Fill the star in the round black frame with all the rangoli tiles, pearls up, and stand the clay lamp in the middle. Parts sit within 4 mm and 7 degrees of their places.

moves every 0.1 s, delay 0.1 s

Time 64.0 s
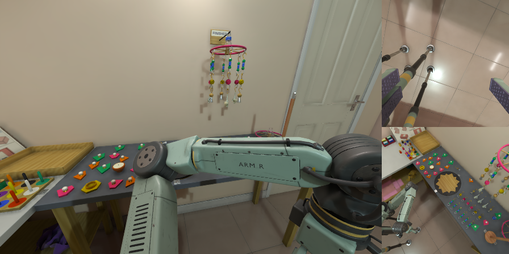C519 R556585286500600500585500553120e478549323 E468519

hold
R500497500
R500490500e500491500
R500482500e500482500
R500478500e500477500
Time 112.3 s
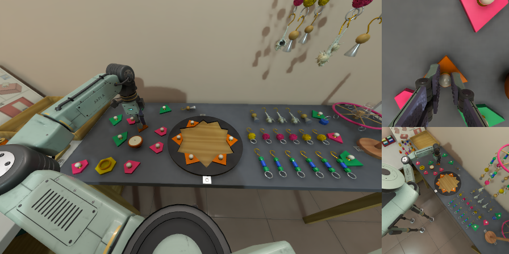C544 R437607367500600500515500401016e413560280 E487545

R508477501500494500500
R517470501500490500500
R533476501499488501500e510482511
R547487501499487500500e512484515
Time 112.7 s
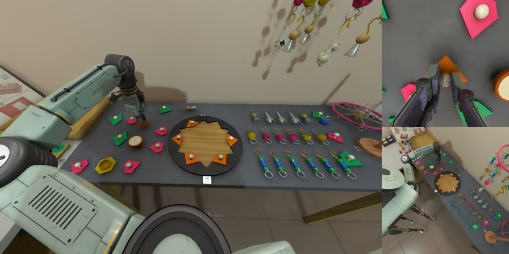C544 R441598367500600500522500403016e415554282 E487545

R553496502500488500500e512489517
R555499502500488500500e513491519
R556500502500488499500e515491521
R556500501500487499500e517490522
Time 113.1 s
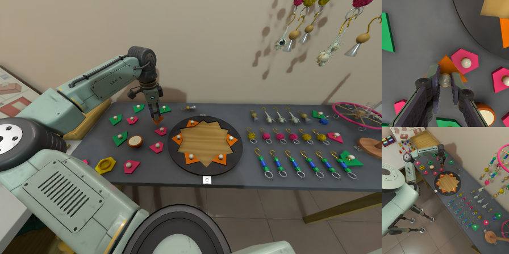C544 R462594367499600500540500408016e420548289 E487545

R555500501500487499500e519490523
R554500501500487500500
R555501502500487500500
R555500502500488499500
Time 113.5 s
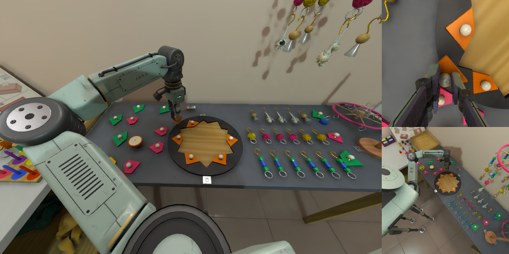C544 R486594368499600500557500418016e429544299 E487545

R555500502500488499500e526503529
R555500502500487499500e528504529
R555500502500487500500e532499527
R554501501501487500500e534495524
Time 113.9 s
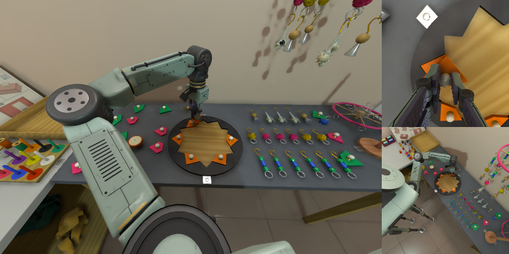C544 R509594369500600499571500429016e440544311 E487545

R545508501501488500500e529502521
R536515501500488499500e521515520
R520518501500490499500e509518513
R507515500500492499500
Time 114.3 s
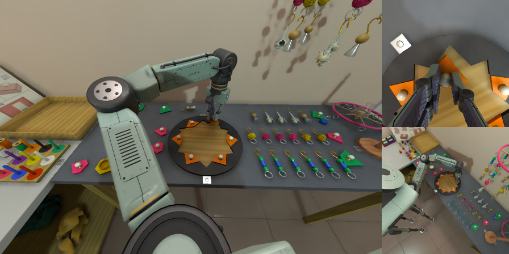C544 R529598369499600500583500444016e453546321 E487545

R500508500501495500500
R499503500
R500501500500500500500
R500500500
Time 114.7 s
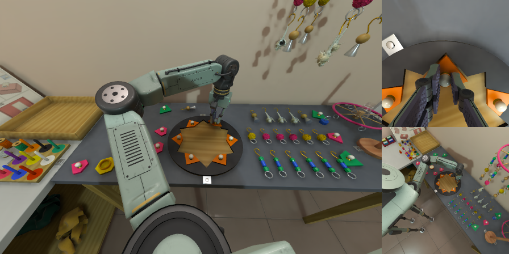C544 R531602369500600500587501451016e454548323 E487545

hold
R500503499500498500500
R500506499500496500500
R501508500500497500500
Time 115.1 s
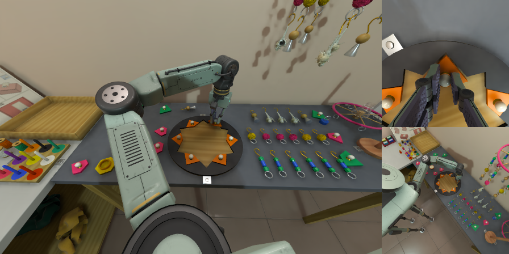C544 R531602369500600500587500451016e454549323 E487545

R501508501
R501506501
R501503501500500500510
R501501500500500500509
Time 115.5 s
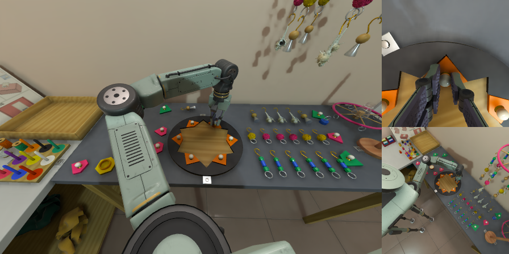C544 R531605369500600500589500454016e454550323 E487545

R500501500
hold
R500499500
R500494500
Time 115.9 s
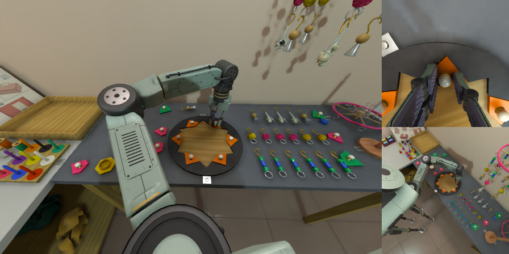C544 R531606369500600500589500454025e454550323 E487545

R498486501
R488478506
R477475512e492489491
R464483518500499500500e486493489
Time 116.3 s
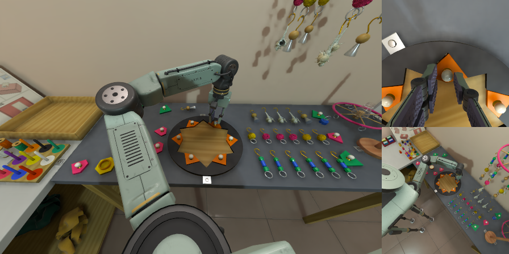C544 R529600370500600500589500454025e453549322 E487545

R454493522e482501489
R450499525e481505489
R449500525e484504490
R448500525
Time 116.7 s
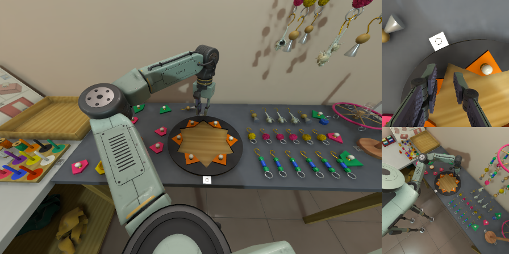C544 R511596379500600500589500454025e446548318 E487545

R448500525
R449501525
R450500525e495503497
R449500525500499501500e498502499
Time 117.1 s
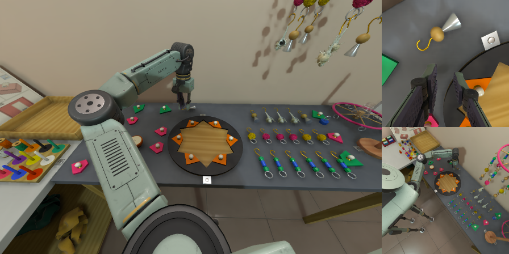C544 R489596390500600500589500454025e441551315 E487545

R449500525e501503501
R454503523e503505503
R460506520e504506504
R475509513e503506505
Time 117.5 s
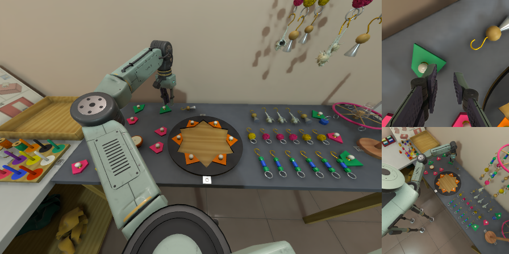C544 R468596400500600499589499455025e442552316 E487545

R489511506e499505500
R499508502501500500500
hold
hold
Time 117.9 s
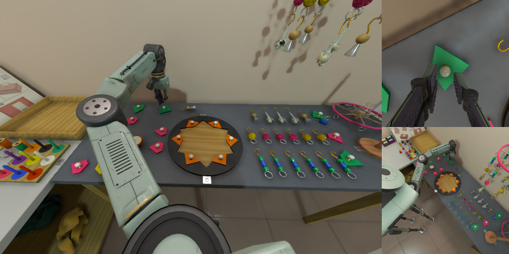C544 R461600404500600499589500455025e442555317 E487545

R500500500
R500502500
R500509500
R501516501
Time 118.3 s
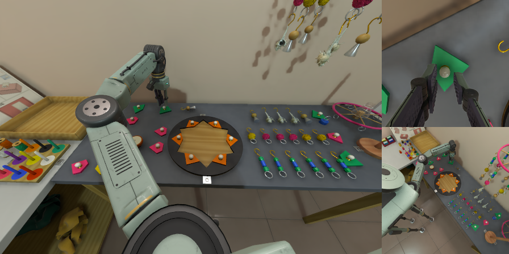C544 R461600404500600500589500455025e442555317 E487545

R501517501
R500513500
R500507499
hold
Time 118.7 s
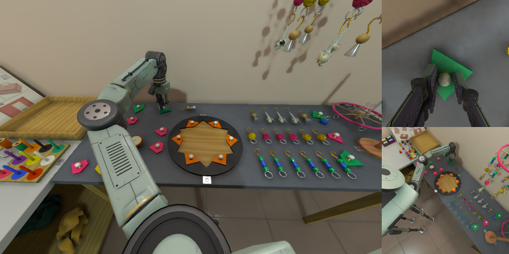C544 R461607404500600500589500455025e440558317 E487545

hold
R500500500500500500475
hold
hold
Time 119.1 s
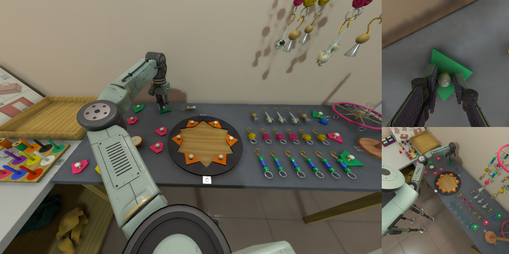C544 R461607404500600500589500455024e440558317 E487545

hold
hold
hold
R500498501
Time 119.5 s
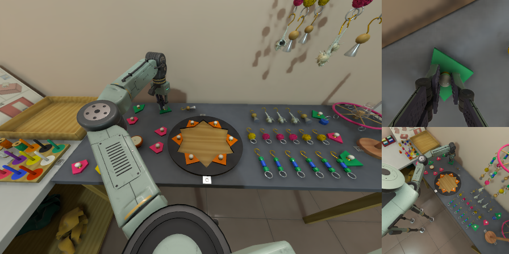C544 R461607404500600500589500455016e440559317 E487545

R500493501
R502485499500499500500
R509475494500494500500
R518469488500490500500e502480496
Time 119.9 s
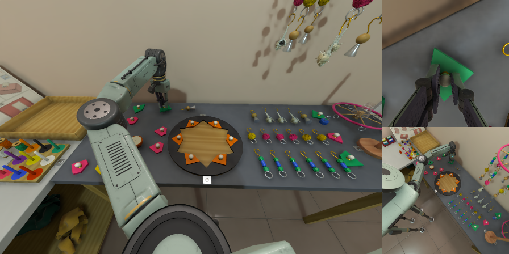C544 R462603403500600500590500457016e441557317 E487545

R531477480500488500500e497482491
R542489472500488500500e494488491
R547497469499488500500e495492492
R549500469499488500500e498492495
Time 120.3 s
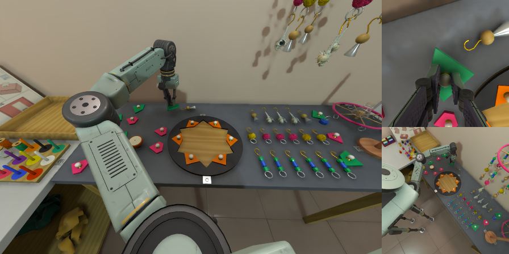C544 R477594394499600501596501473016e440550313 E487545

R549500469499487499500e501492497
R550500468499487499500e503492499
R549500469499488499500e506492501
R549501469500488499500e509491503
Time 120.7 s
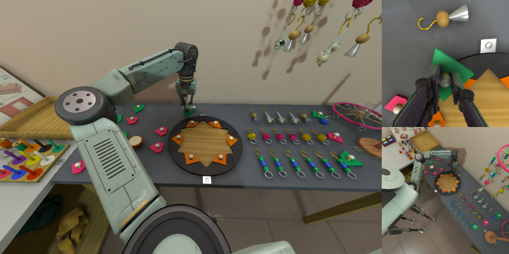C544 R497594381499600500600501491016e440547312 E487545

R549501468500488499500e512490505
R550500468499488499500e514498510
R550500469499487500500e516505515
R549502469499487500500e519502515
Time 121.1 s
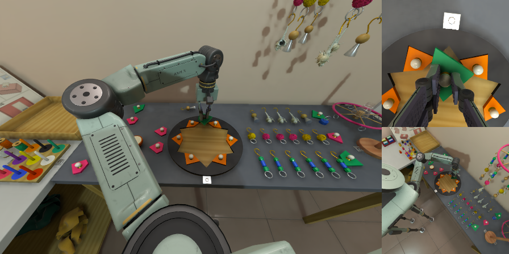C544 R519594367500600500600500510016e444543314 E487545

R542507473500488500500e518499512
R534513478500488499500e514511514
R521517487500489499500e508517512
R508516496500492499500e502512506
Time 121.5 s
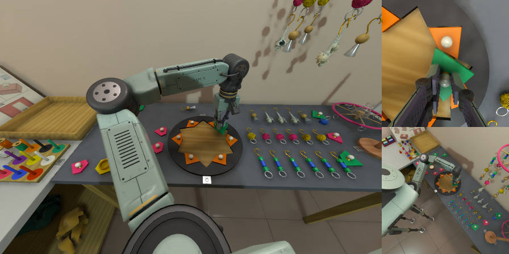C544 R535598356500600500596500527016e452545320 E487545

R500509500
R499503500500498500500
hold
R500500500500500500500
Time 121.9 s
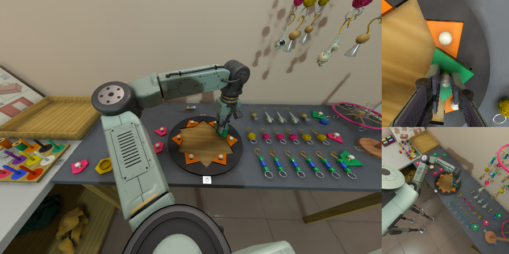C544 R536602356500600500594500533016e452548322 E487545

hold
R500499499505499500500
R500499498510498500500
R500499496513497500500e492498494
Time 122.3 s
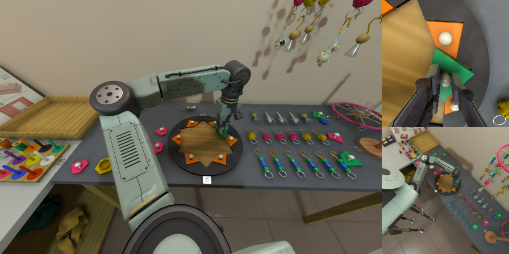C544 R536602355500600505594499534016e452548321 E487545

R500499496512497500500e493506498
R500500498507498500500e496506500
hold
hold
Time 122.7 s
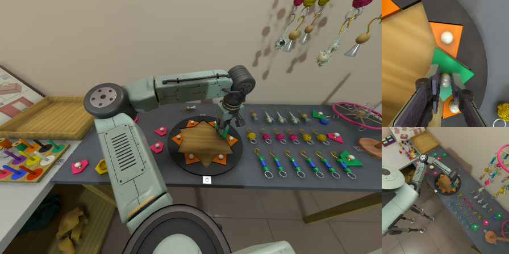C544 R536601354499598519593494537016e449548320 E487545

R500503501497500502500
R500506501495499504500
R501508501
R502508501
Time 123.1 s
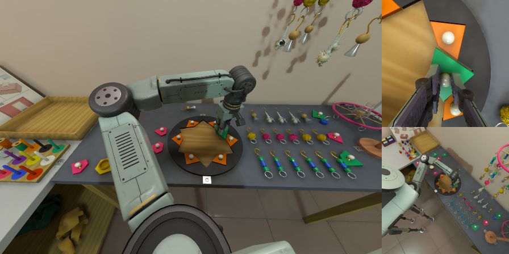C544 R536603355496599514593498538016e451548321 E487545

R501506501
R500504500500500500510
R500503500500500500509
hold
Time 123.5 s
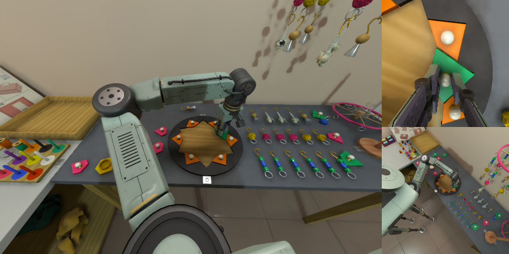C544 R536605355496599514593499538019e452549322 E487545

hold
R500500500
R500495500
R498488501
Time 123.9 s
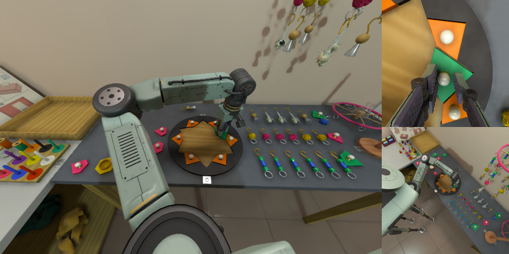C544 R536605355496599514593499538025e452550322 E487545

R488479506
R476476511
R464483517
R454493521499500500500e474503482
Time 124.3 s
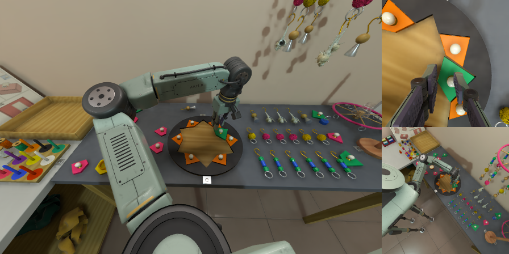C544 R529596358496599514593498538025e449547319 E487545

R450499523e473505481
R448500523499499501500e475507482
R448500523e478508483
R449501523e480509484
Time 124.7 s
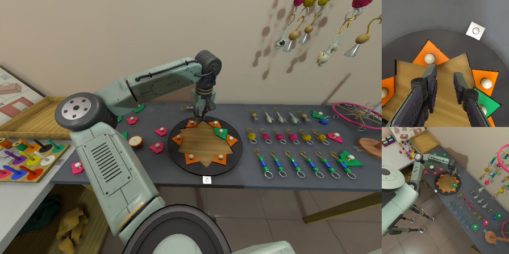C544 R508596368496599513592499538025e438550312 E487545

R448500524e483506485
R448500524500499500500e486505487
R450500523e488506489
R450500523500500500500e491506492
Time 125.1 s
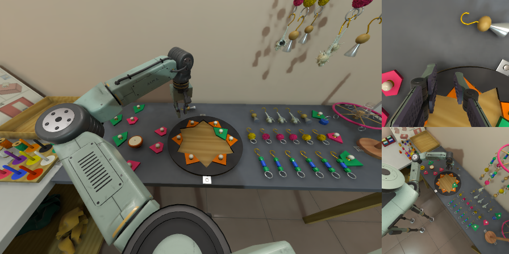C544 R486596378496599512592499539025e430553305 E487545

R449500524e494504494
R449500523e495504495
R450500523500499501500e498503499
R448500524e501502503
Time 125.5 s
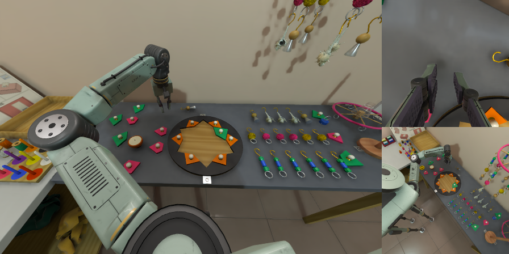C544 R464595388496599511592499539025e427556302 E487545

R449500524e504502506
R451500523500500500500e506503508
R450500523e509501511
R450500524e514499517
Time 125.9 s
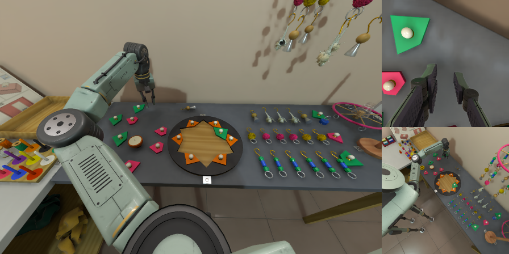C544 R442596398497599510592499539025e428557305 E487545

R455501522500500501500
R461504519
R475509512500499501500
R490511506
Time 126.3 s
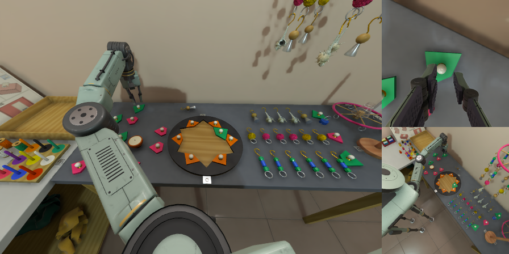C544 R423597406497600509592499540025e436557313 E487545

hold
R500502501
hold
hold
R501509501
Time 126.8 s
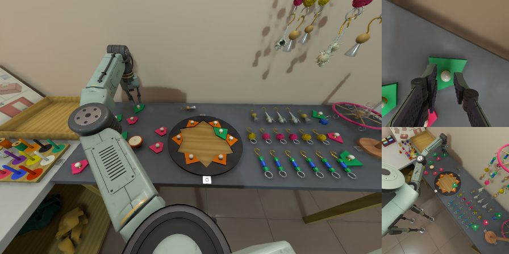C544 R422599407496599509592500540025e437559314 E487545

R501516501
R500518501
R500512500
R500506500
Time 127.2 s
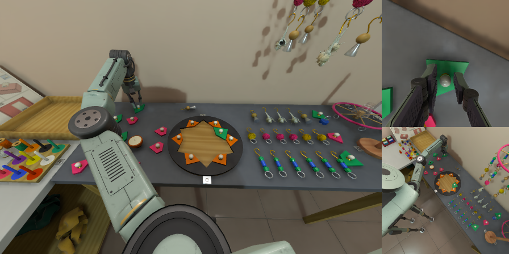C544 R422605407496599509592500540025e435562313 E487545

hold
hold
R501500500500500500475
hold
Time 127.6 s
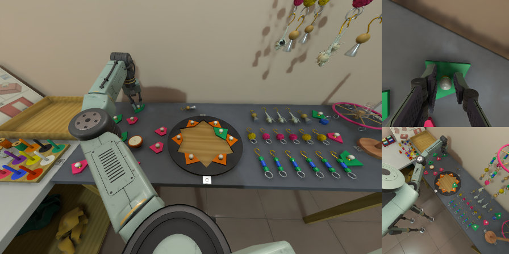C544 R422606407496599510592500540025e435563313 E487545

R500500500
hold
hold
hold
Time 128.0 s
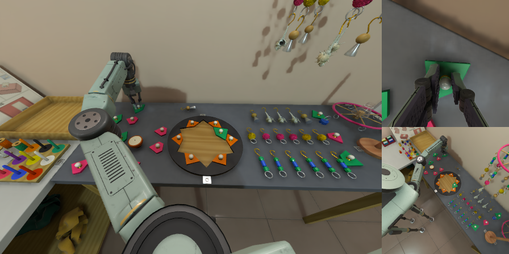C544 R422606407496599510592500540017e435563313 E487545

R500499500
R500494500
R501487500500501500500
R507476497500507500500e502485498
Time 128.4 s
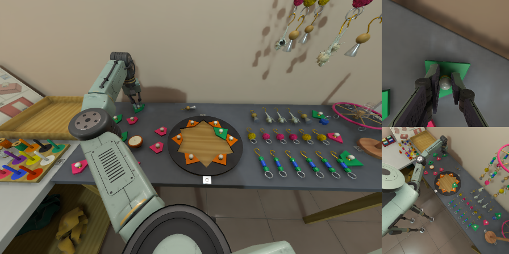C544 R422605407496599510592500540017e435562313 E487545

R515470494500513500500
R529475488500515500500
R542487483500515500500
R547496480499515500500e486498485
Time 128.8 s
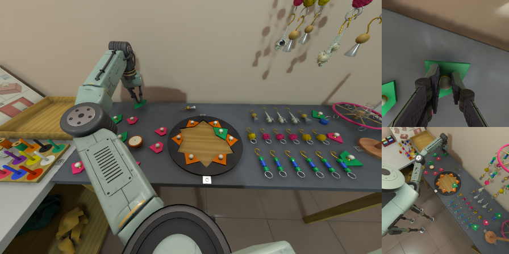C544 R429595405497599511597500526017e434557311 E487545

R549499480499515499500e489500487
R551500479499516499500e492501491
R549501480499516499500e495502495
R549501480499515499500e497501497
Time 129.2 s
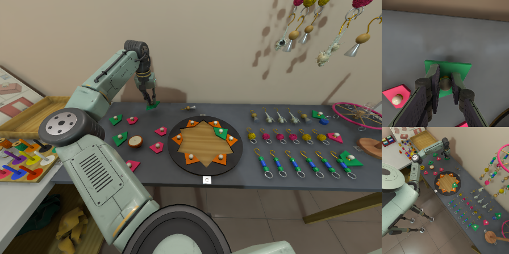C544 R450594396499599511600501503017e429556305 E487545

R550501480499515499500e499502499
R551501479499516499500e502502503
R551501480499516499500e504501505
R550500480500516500500e506500507
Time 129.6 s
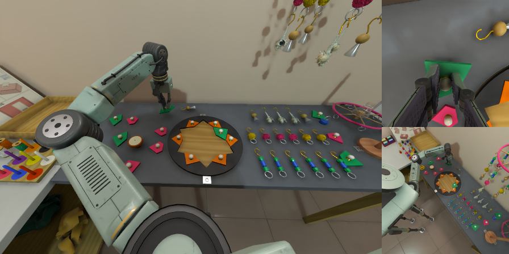C544 R471594387502599510598500480017e428557304 E487545

R550500480500515500500e508500509
R550500480499515499500e510500511
R549500480499515499500e512500513
R550500480500516500500e514499514
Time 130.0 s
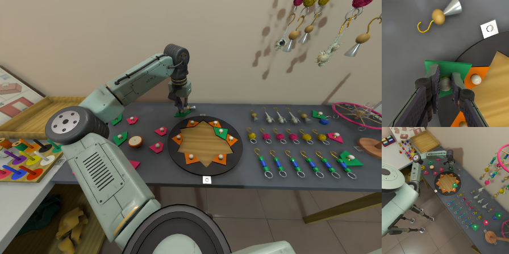C544 R492594379504599510591501459017e431557308 E487545

R549502480500516500500e516499515
R543508483500516499500
R533515487499515499500
R518517493499513499500
